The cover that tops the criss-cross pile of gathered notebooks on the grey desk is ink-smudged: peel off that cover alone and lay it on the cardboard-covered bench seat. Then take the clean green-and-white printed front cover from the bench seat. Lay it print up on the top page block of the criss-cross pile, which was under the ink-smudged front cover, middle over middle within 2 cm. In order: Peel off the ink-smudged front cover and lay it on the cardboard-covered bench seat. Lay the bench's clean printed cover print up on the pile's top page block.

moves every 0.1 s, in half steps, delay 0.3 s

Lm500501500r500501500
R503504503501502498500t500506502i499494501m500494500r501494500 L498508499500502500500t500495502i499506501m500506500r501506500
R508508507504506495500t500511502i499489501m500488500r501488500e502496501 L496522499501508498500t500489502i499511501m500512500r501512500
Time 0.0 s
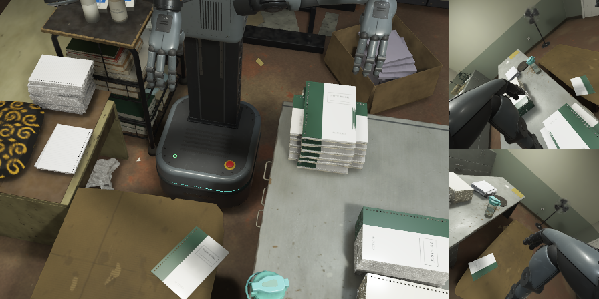C553 R472711467500600500480500402096t517487622i529606624m506607625r482607621e398693523 L586709478500600500520500598096t517513622i529394623m506393625r482393621e611723563

R516516515511512489500t500512501i499489501m500488500r501488500e504492501 L494540498504514495500i499511501m500512500r501512500
R524524522515518484500t500512500i499488500m500488500r501489500e507498498 L494556498505518493500t500489500i499512500m500512500r501512500
R531534527517522479500t500510500i499488500m500488500r501488500e507508492 L493566497505520493500t500490500i499512500m500512500r501512500
R532538529517524477500t500511500i499489500m500488500r501488500e504504495 L491568496504522495500t500490500i499511500m500512500r501512500
R532538529519524477500t500513500i499489500m500488500r501488500e503502497 L491566496504522495500t500488500i499511500m500512500r501512500
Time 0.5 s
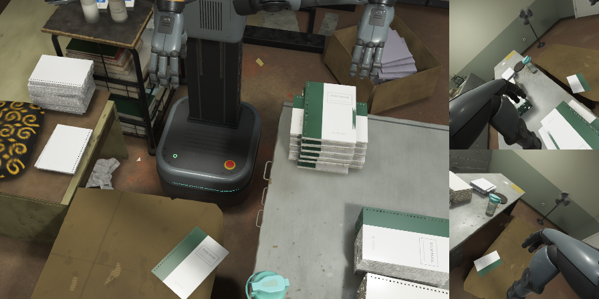C553 R474714470506600504474506404079t517499624i528595625m506595625r483595621e399692523 L585715478502600502527497596081t517502624i528405625m506405625r483405621e611724564

R534536530519524477500t500511500i499490500m500489500r501490500 L491566496505522493500t500489500i499510500m500511500r501510500
R534536530519524477500t500508500i500495500m500495500r500495500 L493566497505520493500t500490500i500505500m500505500r500505500
R532536529519524477500t500502500i500497500m500496500r500496500 L491566496505520493500t500501500m500501500r500503500
R531538531519524477500t500502500 L491566496507522494500t500493499i500506499m500503499
R533538532519524477500t500503499i500496499m500498499 L490566498505522493500t500499500i500502500m500502500e499504508
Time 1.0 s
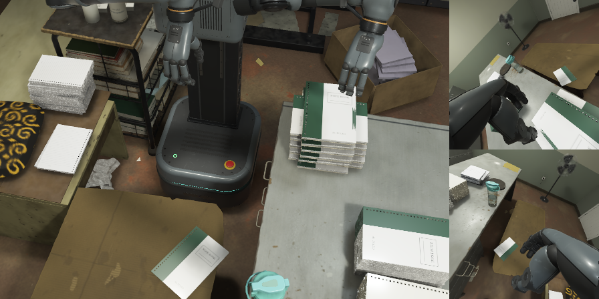C553 R484724478528594517457528414045t517515624i526577625m506577625r485578621e400694522 L583734477509599505545491589047t517486624i526423625m506423625r485423621e611730568

R533538532519524477500t500501500i500499500m500499500 L490566498505522493500t500495500i500503500m500502500e499498508
R533538532519524477500 L493566497505522493500t501488498i500505499m500503499
R531538531519526477500 L493556497504518495500t500499500i500499500m500499500
R531538531519526477500 L493544497503514497500t500502500m500499500
R533538532519524477500 L496528499501508498500t499506501
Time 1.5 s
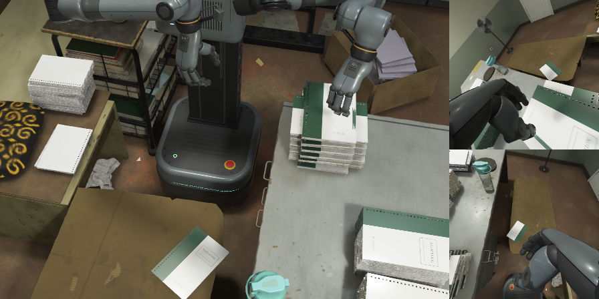C553 R494733487552582523448552433039t517519624i526574625m506575624r485575621e400702518 L581752477516598508561484577039t517481624i526427625m506425624r485424621e611731570

R533538532519524477500
R532540534519524477500
R532540534517524477500 L499498502500500500500t500501500
R532540534517524477500
R534540534519524477500
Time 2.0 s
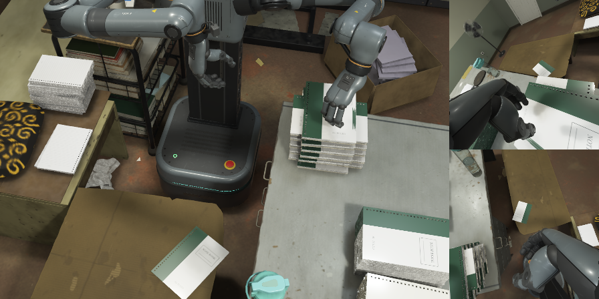C553 R503743495573565522448573456040t517518624i526575625m506575625r485575621e398712516 L580760476519598508568481571039t517481624i526426625m506425624r485424621e611732570

R534540534519524477500
R535540532519524477500
R533538532519524477500
R533538532517524479500
R526532527513520482500
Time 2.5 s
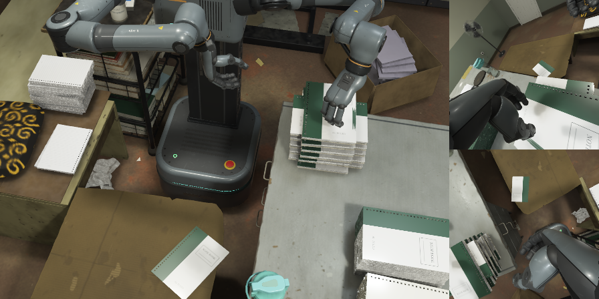C553 R513753504589544512459589481040t517518624i526575625m506575625r485575621e397724516 L580760476519598508568481571040t517481624i526425625m506425624r485424621e611732571

R518522520511512487500
R509510510507506494500
R503504503
hold
hold
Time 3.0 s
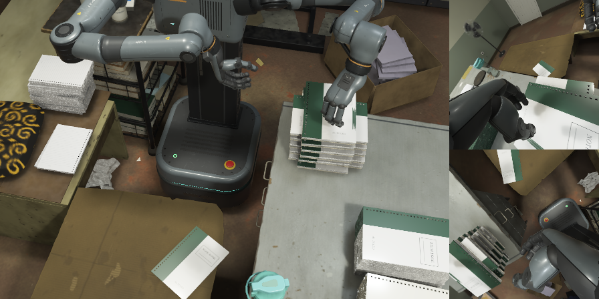C553 R521761511596528502472596500040t517518624i526575625m506575625r485575621e397734516 L580760476519598508568481571040t517481624i526425625m506425624r485424621e611732571

L500502500
L503512499
L506526500502500501500
L508534501
L506534500501500503500
L502524501
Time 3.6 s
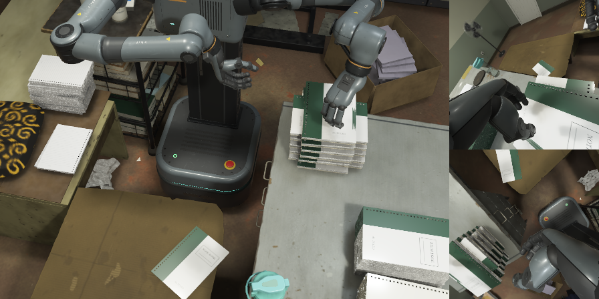C553 R521761511596528501472596500040t517518624i526575625m506575625r485575621e397734516 L580762476519598508568481571040t517481624i526425625m506425624r485424621e611732571

L500514500
L500506500
hold
hold
L500502500
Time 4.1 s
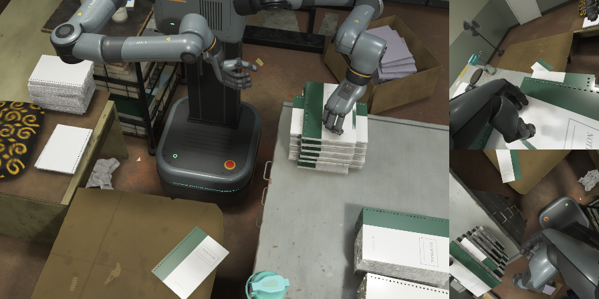C553 R521761511596528501472596500040t517518624i526575625m506575625r485575621e397734516 L581768476518598509568481571040t517481624i526425625m506425624r485424621e611733572

L500506500
Li500499500
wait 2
L499498497
L498492489
L494492466i500498501e504468467
L492496443i500499500
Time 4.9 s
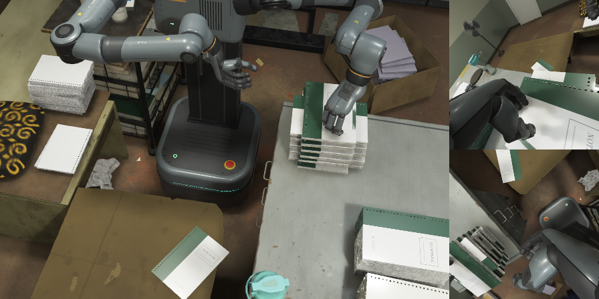C553 R521761511596528501472596500040t517518624i526575625m506575625r485575621e397734516 L581769476518598508568482571040t517481624i526426624m506425624r485424621e611734572

L489500434i500501500
L490502441
L494504470
L500506500
L505504521
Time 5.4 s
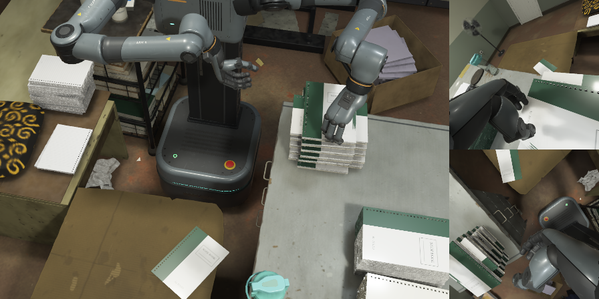C553 R521761511596528501472596500040t517518624i526575625m506575625r485575621e397734516 L580768466518598509568481571040t517481624i526424625m506425624r485424621e611726562

L505500527
L503500525
L502500518
L501500509
L500500504
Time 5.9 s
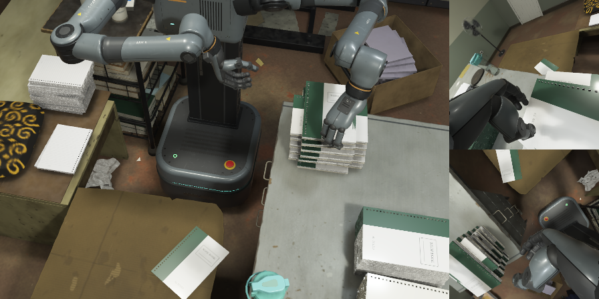C553 R521761511596528501472596500040t517518624i526575625m506575625r485575621e397734516 L580769465518598509568481571040t517481624i526425625m506425624r485424621e611726562

hold
hold
R510504508 L501500509
R522508515 L503500520
R538514523499500497500 L506500530
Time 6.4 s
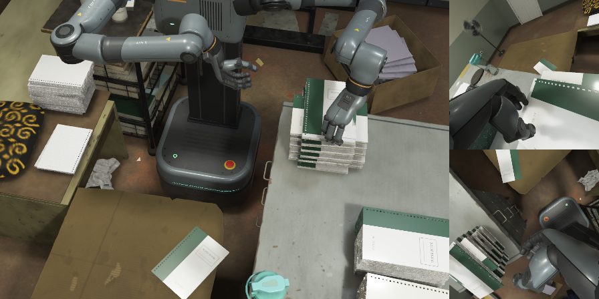C553 R521761511596528501472596500040t517518624i526575625m506575625r485575621e397734516 L580769468518598509568481571040t517481624i526425625m506425624r485424621e611728564

R547518528 L506500534e498514527
R552520532499500497500 L504500534
R551518534501500496500 L504500529
R551518534 L504494519
R550518532501502498500 L502482507
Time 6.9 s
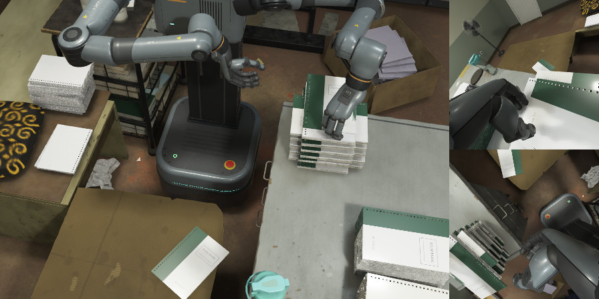C553 R528764515596527501473596500040t517518624i526575625m506575625r485575621e404735513 L581769473518598508568482571040t517481624i526425625m506425624r485424621e611731570

R550520532499500497500 L498466495
R550520532499500497500 L496452488
R550520532499500497500 L497454486
R551520534501500498500 L498462489
R552518532501500498500 L498478493
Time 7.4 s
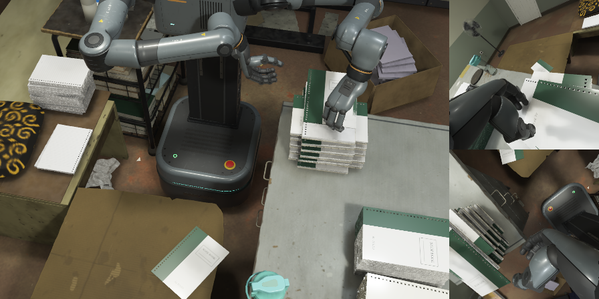C553 R542769524597524501476597500040t517518624i526575625m506575625r485575621e418736509 L582765477518598508568481571040t517481624i526425625m506425624r485424621e611733572

R548518531501500498500
R539514526499500497500
R527510519
R514506509501500498500
hold
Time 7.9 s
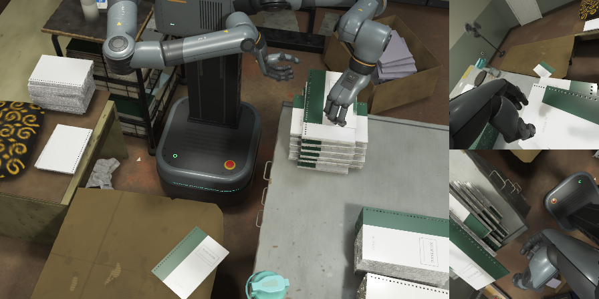C553 R556774533598522501478598500040t517518624i526575625m506575625r485575621e433738509 L581757475518598509568481571040t517481624i526425625m506425624r485424621e611731568

hold
L500500500
R500500500t500503500i500497500m500497500r500497500 L499500497
R508498495t500505500i499494500m500495500r500495500 L495498485
R516496487t500505500m500495500r500495500 L489498472502498501500
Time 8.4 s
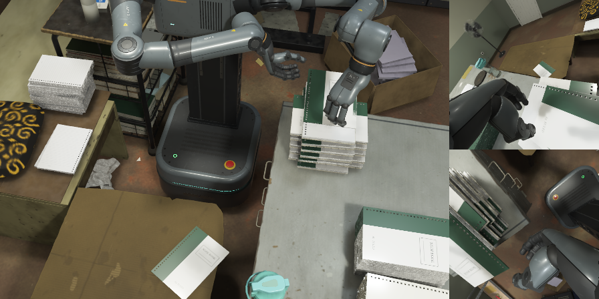C553 R560775535598521501479598500040t517518624i526575625m506575625r485575621e437739509 L581757475518598509568481571040t517481624i526425625m506425624r485424621e611731568

R524496477t500505500i499494500m500495500r500495500 L484496458e498464465
R529496475t500505500i499494500m500495500r500494500 L481496448501498503500e495452457
R533496474t500505500i499494500m500495500r500494500 L481494444
R533496476t500505500i499494500m500495500r501494500e525492503 L481496444500498504500
R527496478t500505500i499494500m500495500r501494500e519482501 L479494443
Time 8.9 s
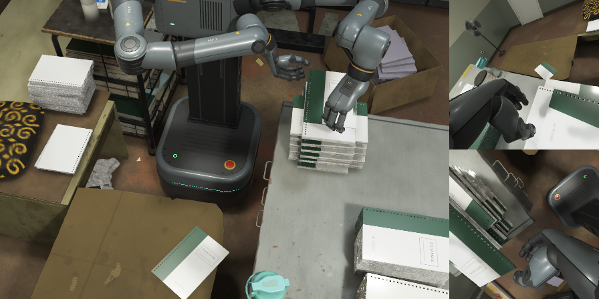C553 R564775532598521501479598500028t517524624i525568625m506568625r485569621e439739510 L579757468517598510567481572040t517481624i526425625m506425624r485424621e611726563

R520496482t500505500i499494500m500495500r501494500e517478500 L479494443501498503500
R510498491t500505500i499494500m500495500r501494500 L478494445501498503500
Rt500506500i499493500m500495500r501494500 L478496445
Rt500506500i499493500m500495500r501494500 L478496445499498504500
Rt500506500m500495500r500495500 L480496445499498504500
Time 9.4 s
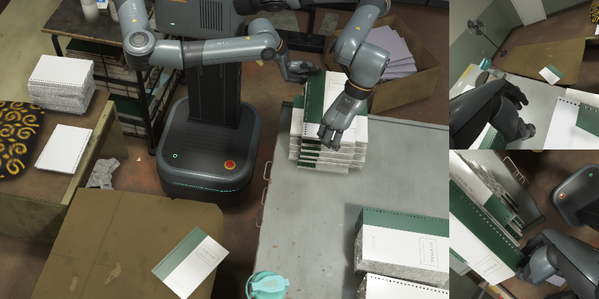C553 R571774526598521501479598500012t517531624i525559625m506561625r486559621e445736510 L574756452514598512566481572040t517481624i526425625m506425624r485424621e607711550

Rt500506500i500497499m500494500 L484496453501498503500
Rt500504498i500495498m500499499r500495499 L486496465
R494496504t501511496i499492497m500499498r500495499 L492500482
R488490510499500497500t502518492i499491496m500498497 L498500495
R484476513500500494500t503521492m500496498r500498500
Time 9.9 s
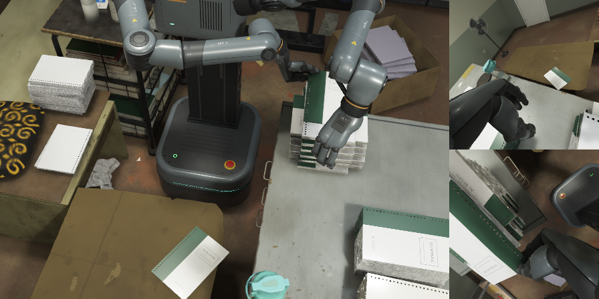C553 R571774526598521501479598500000t517537625i524552625m506554625r487552621e446735510 L569754439512598514566482573040t517481624i526425625m506425624r485424621e596697536

R483460511501500492500t504521492i499491496m500495498
R481446504500500489500
R484440503500500489500
R487448499501500492500
R492464499500500496500
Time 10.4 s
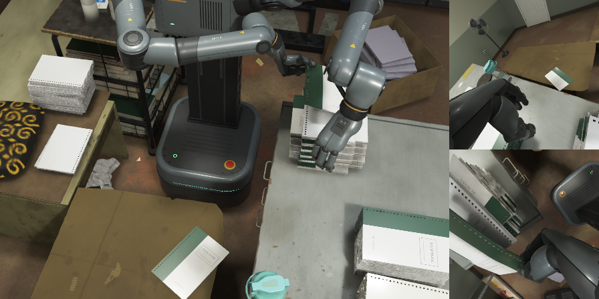C553 R567767528599516501484599500000t516537624i524549624m506554624r487547621e442734509 L568755437512598513566482573040t517481624i526425625m506425624r485424621e594695534

R496480500
hold
R500500500501500498500
hold
hold
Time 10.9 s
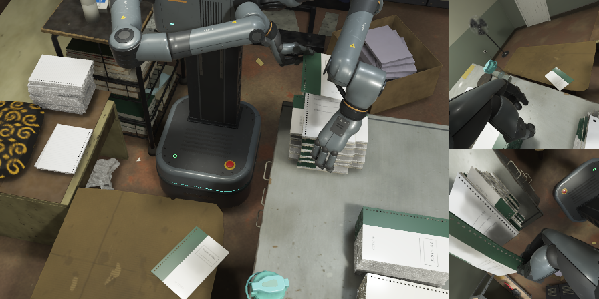C553 R565757528599511501489599500000t516537624i524548624m506554624r487547621e438731509 L568755437512598513566482573040t517481624i526425625m506425624r485424621e594695534

R484498498 Lt500503500i500497500m500497500r500498500
R465498497 Lt500508500i501492500m500492500r499492500
R434496494 Lt500513500i501486500m500487500r499487500
R408494493 Lt500517500i502483500m500484500r499484500
R392492491 Lt500518500i502482500m500482500r498483500
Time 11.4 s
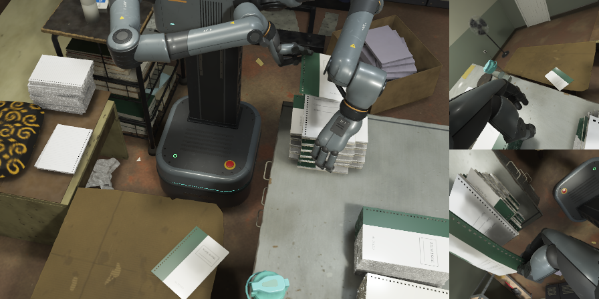C553 R563757528599510501490599500000t516537624i524549624m506554624r487547621e436732508 L568755437512598513566482573043t517483624i526424625m506423624r485424621e594695534

R388492490 L497496501499498502500t500517499i502484499m500482500r498483500
R389496488 L495488502497494501500t500513498i501488499m500486500r499490500
R390502486t506521492i499492497 L490478503495490502500r499493500
R394506481500500500500 L483468504492484503500r500496500
R395512477500502500500 L476460506492482503500
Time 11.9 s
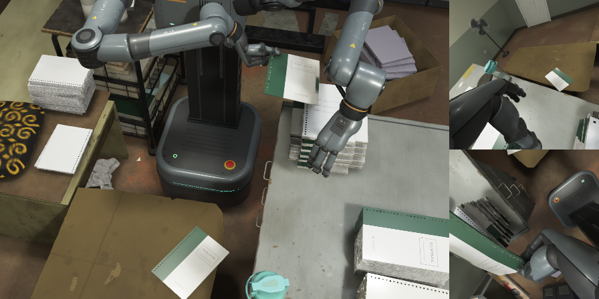C553 R537756525599510501490599500000t516537624i524549624m506554624r487547621e412733510 L568754437511599513565483574093t517508623i529398624m506398625r483398622e594695534

R399518473499502502500 L476458506492482503500
R401524469499502502500 L477458504492480503500
R406528465500502500500 L477458504492480503500
R408534461500504500500 L476458506492480503500
R411540458499506502500 L476458506492480503500
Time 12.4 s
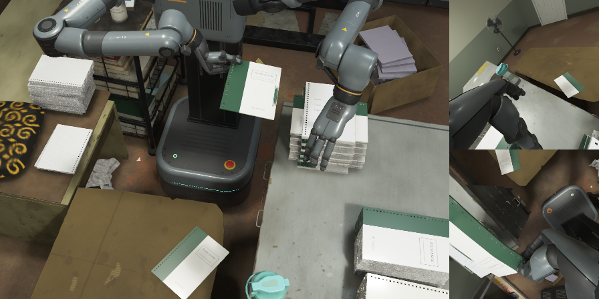C553 R509759519599511499489599500000t517538623i524550625m506554624r487547621e382738527 L562745438507599508553490584096t517512622i529395624m506393625r482393621e598697539

R413546452499506502500 L478458507492482505500
R417550447501506503500e466500566 L479458505490482505500
R420556446501506503500 L477460504490480503500
R421558444499506502500 L476460506492480503500
R421560444499506502500 L474460505492482503500
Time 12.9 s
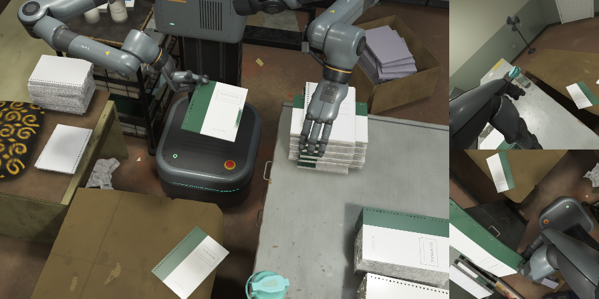C553 R485769508599513495487599501000t517538623i524550625m506554624r487547621e365741550 L556733439502600501537499593096t517512622i529395624m506393625r482393621e600700542

R421558444499506502500 L474458505492482503500
R423558443499508502500 L476460506492482503500
R421560442499508502500 L481466504492484503500
R423560443501506503500 L484474503495486502500
R422558445501506503500 L491484501497492501500
